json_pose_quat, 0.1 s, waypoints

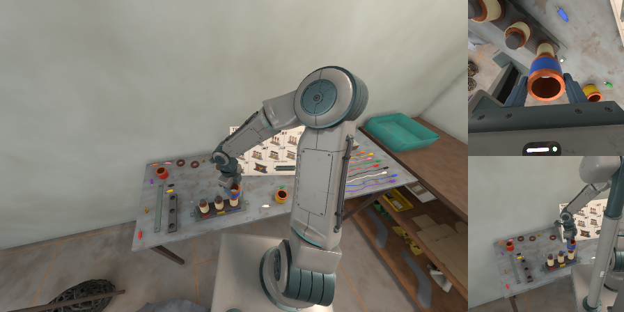R 355 195 180, -7 -15 -99, 90 -44 0, 57. Base. Head 6 49. Camera 2 158 810, 66 7 -75, 10 -99 0
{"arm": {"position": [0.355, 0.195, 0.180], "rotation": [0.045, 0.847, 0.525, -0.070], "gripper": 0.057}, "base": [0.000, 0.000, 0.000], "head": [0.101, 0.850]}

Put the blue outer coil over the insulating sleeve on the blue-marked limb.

{"arm": {"position": [0.355, 0.195, 0.145], "rotation": [0.046, 0.846, 0.527, -0.070], "gripper": 0.047}, "base": [0.000, 0.000, -0.001], "head": [0.103, 0.851]}
